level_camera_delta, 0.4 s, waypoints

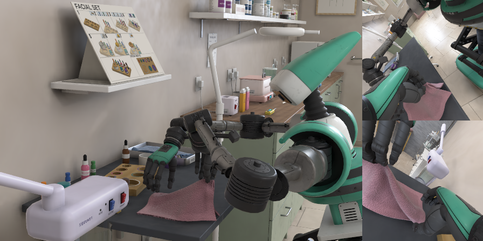R -47 502 1538, -6 99 -12, -54 -14 -83, 62, tips 15 8 124, 21 86 126, 4 85 125, -13 86 122, -28 88 110. L 86 446 1429, -10 99 3, -39 -1 -92, 0, tips 15 -51 120, 21 -68 125, 4 -65 124, -13 -65 122, -28 -67 109. Base. Camera 1343, 0 18 98, 100 -2 0

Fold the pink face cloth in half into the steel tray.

R502521499500500500499t500500500i500500499m500499500r500500500l500500500 L500500500500500500501t503483490i499514496m501504498r500500500 B500500500
